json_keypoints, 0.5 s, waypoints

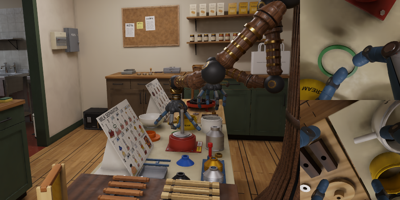R 399 -351 920, -1 0 -100, 93 36 -1, 148, tips 0 -84 179, 84 0 179, 0 84 179, -83 0 179. L 605 -72 831, 0 0 -100, 33 94 0, 20, tips 0 20 163, 144 0 159, 0 -20 163, -146 0 157. Base. Camera 382 1612 1337, 22 -96 -19, -98 -22 -3
{"right": {"points": [400.3, -350.6, 1039.9, 320.8, -380.8, 920.5, 478.0, -320.7, 919.3], "thumb": [0.0, -84.1, 179.1], "index": [84.0, 0.1, 178.9], "middle": [0.2, 83.8, 179.2], "ring": [-83.2, 0.2, 178.9]}, "left": {"points": [605.3, -71.9, 950.6, 611.3, -52.9, 830.6, 598.3, -90.7, 830.6], "thumb": [0.0, 19.9, 162.8], "index": [144.3, 0.0, 159.2], "middle": [0.0, -19.7, 162.9], "ring": [-145.9, 0.0, 157.5]}, "base": [0.0, 0.0, 0.000]}

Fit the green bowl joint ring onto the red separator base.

{"right": {"points": [400.4, -350.6, 1039.8, 320.6, -380.9, 920.4, 478.4, -320.6, 919.2], "thumb": [0.0, -84.4, 179.1], "index": [84.1, 0.1, 178.8], "middle": [0.2, 84.2, 179.2], "ring": [-83.6, 0.3, 178.9]}, "left": {"points": [607.3, -70.0, 898.4, 613.4, -51.0, 778.4, 600.3, -88.7, 778.4], "thumb": [0.0, 20.2, 163.0], "index": [147.0, 0.0, 156.5], "middle": [0.0, -19.9, 162.9], "ring": [-146.2, 0.0, 157.2]}, "base": [0.1, 0.1, 0.000]}
